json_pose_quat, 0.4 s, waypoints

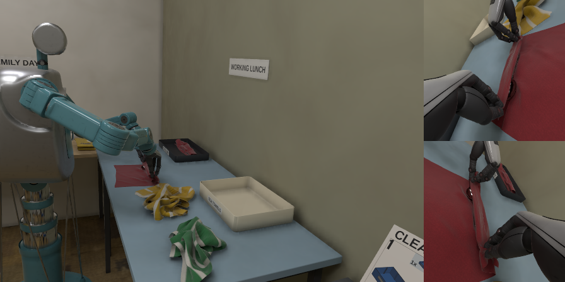R 476 -112 39, 0 0 -100, 71 71 0, 0, tips 13 39 126, 23 49 125, 6 52 127. L 475 106 39, -1 0 -100, -71 71 1, 0, tips 14 -40 123, 21 -51 125, 5 -50 124. Base. Camera 165 -1489 551, 38 89 -24, 92 -38 5
{"right": {"position": [0.476, -0.112, 0.039], "rotation": [0.000, 0.383, 0.924, -0.001], "gripper": 0.000, "thumb": [0.013, 0.039, 0.126], "index": [0.023, 0.049, 0.125], "middle": [0.006, 0.052, 0.127]}, "left": {"position": [0.475, 0.106, 0.039], "rotation": [0.002, 0.383, -0.924, -0.002], "gripper": 0.000, "thumb": [0.014, -0.040, 0.123], "index": [0.021, -0.051, 0.125], "middle": [0.005, -0.050, 0.124]}, "base": [0.000, 0.000, 0.000]}

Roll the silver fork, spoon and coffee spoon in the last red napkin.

{"right": {"position": [0.463, -0.111, 0.037], "thumb": [0.018, 0.072, 0.112], "index": [0.018, 0.030, 0.116], "middle": [0.005, 0.039, 0.120]}, "left": {"position": [0.462, 0.107, 0.037], "thumb": [0.018, -0.063, 0.113], "index": [0.019, -0.034, 0.117], "middle": [0.005, -0.044, 0.121]}}
